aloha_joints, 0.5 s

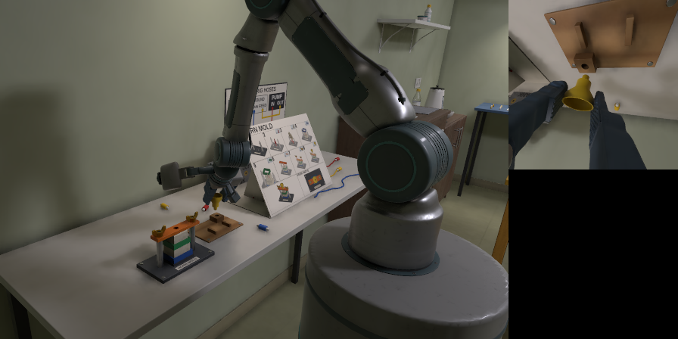R joints -9 42 126 28 -29 -9, 607 30 81, 63 -13 -76, 20 98 0, 38. Torso joints 251. Base. Camera -284 595 542, 73 -60 -33, -62 -78 5
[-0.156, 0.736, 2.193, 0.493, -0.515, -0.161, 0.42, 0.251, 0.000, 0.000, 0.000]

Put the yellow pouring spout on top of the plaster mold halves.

[-0.168, 0.537, 2.404, -0.223, -0.553, 0.072, 0.38, 0.251, 0.000, 0.000, 0.000]
